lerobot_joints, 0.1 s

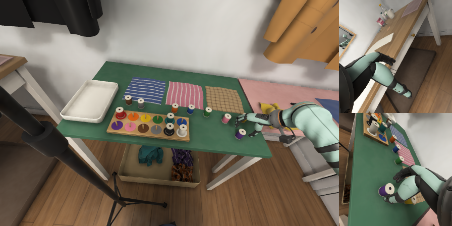R joints -11 63 36 115 106 -80 4, 415 -471 54, 0 0 -100, 92 38 0, 49, tips 12 9 105, 18 70 105, 4 70 106. L joints 68 131 -65 123 90 -61 93, 432 528 167, 0 0 -100, -71 -70 0, 81, tips 13 10 103, 18 -89 104, 3 -89 105. Torso joints 112. Base. Head -20 32. Camera 239 -31 486, 59 -29 -75, -32 -94 11
{"right_j1.pos": -11.0, "right_j2.pos": 63.0, "right_j3.pos": 36.1, "right_j4.pos": 114.6, "right_j5.pos": 105.5, "right_j6.pos": -80.2, "right_j7.pos": 4.3, "right_grip.pos": 60, "right_thumb_x.pos": 12.3, "right_thumb_y.pos": 8.7, "right_thumb_z.pos": 104.6, "right_index_x.pos": 17.6, "right_index_y.pos": 69.9, "right_index_z.pos": 105.3, "right_middle_x.pos": 3.8, "right_middle_y.pos": 69.9, "right_middle_z.pos": 105.8, "left_j1.pos": 68.4, "left_j2.pos": 131.2, "left_j3.pos": -65.5, "left_j4.pos": 123.3, "left_j5.pos": 90.5, "left_j6.pos": -60.8, "left_j7.pos": 92.8, "left_grip.pos": 100, "left_thumb_x.pos": 12.7, "left_thumb_y.pos": 10.3, "left_thumb_z.pos": 103.3, "left_index_x.pos": 17.8, "left_index_y.pos": -89.0, "left_index_z.pos": 104.3, "left_middle_x.pos": 3.4, "left_middle_y.pos": -89.5, "left_middle_z.pos": 105.3, "t1.pos": 111.5, "forward.pos": 0.0, "left.pos": 0.0, "turn_left.pos": 0.0, "pan.pos": -19.9, "tilt.pos": 32.0}

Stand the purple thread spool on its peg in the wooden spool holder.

{"right_j1.pos": -10.6, "right_j2.pos": 61.8, "right_j3.pos": 34.7, "right_j4.pos": 114.4, "right_j5.pos": 104.0, "right_j6.pos": -79.4, "right_j7.pos": 3.4, "right_grip.pos": 60, "right_thumb_x.pos": 12.4, "right_thumb_y.pos": 8.2, "right_thumb_z.pos": 104.5, "right_index_x.pos": 17.3, "right_index_y.pos": 69.5, "right_index_z.pos": 105.0, "right_middle_x.pos": 3.8, "right_middle_y.pos": 70.0, "right_middle_z.pos": 105.7, "left_j1.pos": 68.4, "left_j2.pos": 131.2, "left_j3.pos": -65.5, "left_j4.pos": 123.3, "left_j5.pos": 90.5, "left_j6.pos": -60.8, "left_j7.pos": 92.7, "left_grip.pos": 100, "left_thumb_x.pos": 12.7, "left_thumb_y.pos": 10.3, "left_thumb_z.pos": 103.3, "left_index_x.pos": 17.8, "left_index_y.pos": -89.0, "left_index_z.pos": 104.3, "left_middle_x.pos": 3.4, "left_middle_y.pos": -89.5, "left_middle_z.pos": 105.3, "t1.pos": 111.5, "forward.pos": 0.0, "left.pos": 0.1, "turn_left.pos": 0.0, "pan.pos": -19.8, "tilt.pos": 32.1}
